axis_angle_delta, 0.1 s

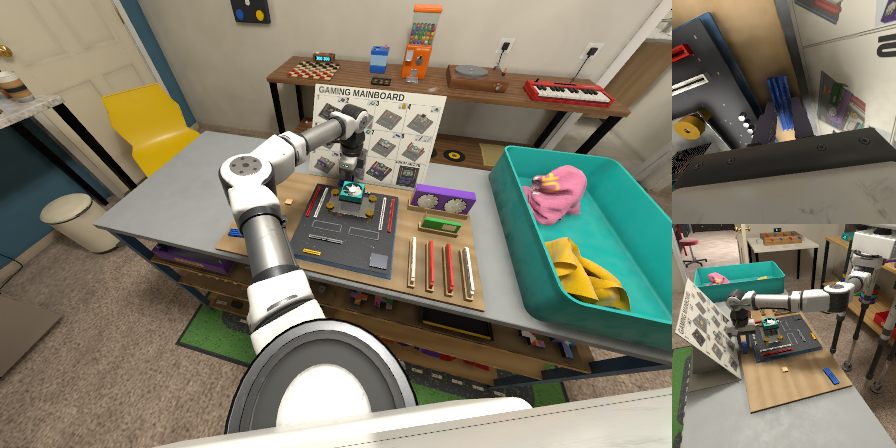R 852 -126 850, 0 0 -100, 90 -44 0, 21. Base. Camera 246 -9 1369, 63 -7 -77, -11 -99 0

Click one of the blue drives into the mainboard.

position: 0.0 0.0 0.3; gripper: 0.0
base: 0.0 0.0 0.0
